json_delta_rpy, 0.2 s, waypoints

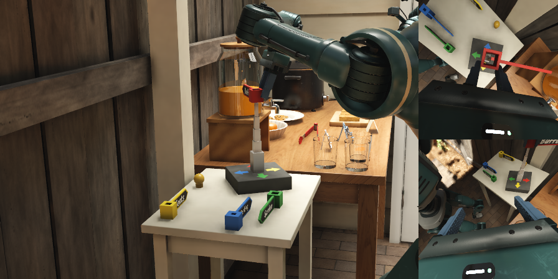R 341 -191 342, -1 79 -61, 100 2 0, 110. L 541 87 271, 14 33 -93, 92 -39 0, 33. Base. Camera -693 1108 529, 81 -54 -24, -56 -82 -3

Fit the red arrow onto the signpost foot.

{"right": {"position": {"x": 0.0, "y": -0.1, "z": 0.0}}, "left": {"position": {"x": -1.3, "y": -0.5, "z": -35.0}, "rotation": {"roll": 0.1, "pitch": -0.1, "yaw": 0.0}, "grip": 0.00}, "base": {"forward": -0.2, "left": -0.1, "turn_left": 0.0}}
